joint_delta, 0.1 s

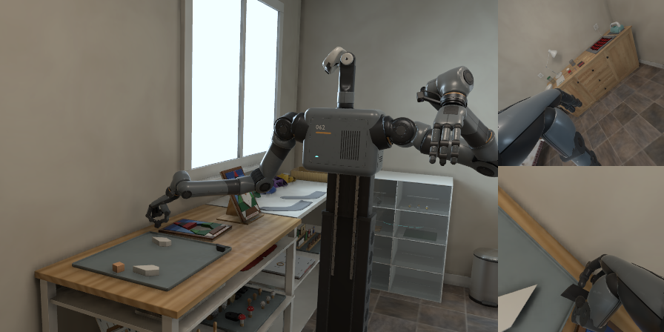R joints -15 26 38 85 4 -62 46, 264 -740 66, 1 -1 -100, 18 -98 1, 6, tips 17 29 108, 25 60 109, 6 44 66, -13 42 59. L joints 11 73 23 129 74 -97 34, 480 370 476, 0 0 -100, -100 0 0, 96, tips 17 13 122, 29 -106 123, 6 -107 125, -18 -107 121. Torso joints 785. Base. Camera 1664 438 603, -87 -46 -15, -47 88 3

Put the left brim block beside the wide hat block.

R449430529604458440550494t501503499i500497499m500501500r500500500 B500500500
